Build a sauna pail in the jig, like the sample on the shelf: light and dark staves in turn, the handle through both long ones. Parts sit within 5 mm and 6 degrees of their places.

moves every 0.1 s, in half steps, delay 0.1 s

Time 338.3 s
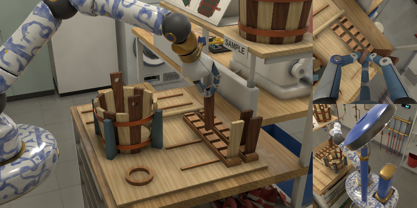C527 R530615501535586537570501429005t500481646i506504646m495504646e431548503

R417410488496456514500e475470468
R427418489495462515500e481478474
R442436492495470512500
R465460495498482508500
R482478497499490505500
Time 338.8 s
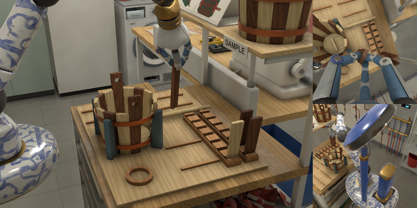C527 R511594498513590542590507457005t500481646i506504646m495504646e425541497

R492490498
R497496499498498501500
hold
R500498500
R500498500501500502500
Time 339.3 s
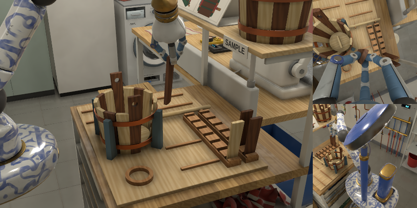C527 R509592498510591541591508460005t500481646i506504646m495504646e425541496

hold
R500500500
hold
hold
R481500506
R462500515
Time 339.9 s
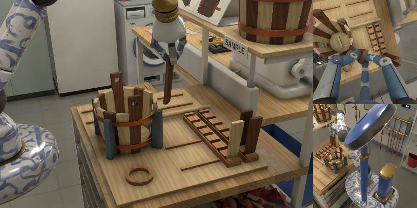C527 R507592499510591541591509460005t500481646i506504646m495504646e423540496

R451498519499498503500
R453502518
R469508513
R481512506
R489526501501500502500
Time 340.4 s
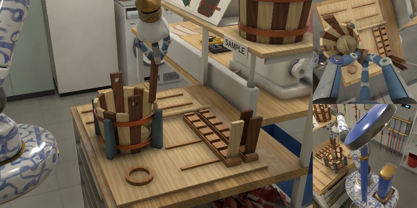C527 R497594503508591541591510460005t500481646i506504646m495504646e413535496

R494540497503500501500
R494554497503500498500e500502504
R492566498503500498500e502504508
R492572498503500498500e507506508
R492570498503500498500
